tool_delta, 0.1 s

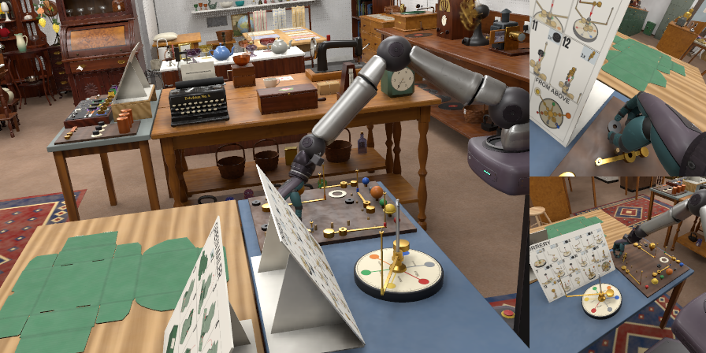R 7 690 1366, 10 94 -33, -95 0 -30, 11, tips 15 29 125, 15 65 125, 6 44 70, -10 40 62, -21 39 56. Base. Camera 736, -3 36 93, 100 9 0

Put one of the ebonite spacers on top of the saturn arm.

R533498442501500497489t500506499i501496499m500500498r500501499l500501499 B500500500
